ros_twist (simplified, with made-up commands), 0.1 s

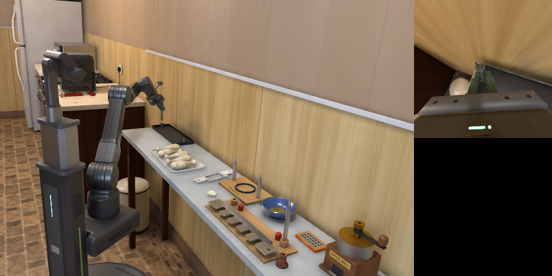R 825 236 140, 64 -9 -76, -14 -99 0, 13. Base. Camera -1008 -1089 691, 84 45 -31, 49 -87 6

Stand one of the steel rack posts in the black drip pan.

twist: {linear: {x: 0.038, y: 0.023, z: -0.057}, angular: {x: 0.00, y: 0.00, z: 0.00}}
gripper: {position: 0.004}
cmd_vel: {linear: {x: 0.000, y: 0.000}, angular: {z: 0.00}}
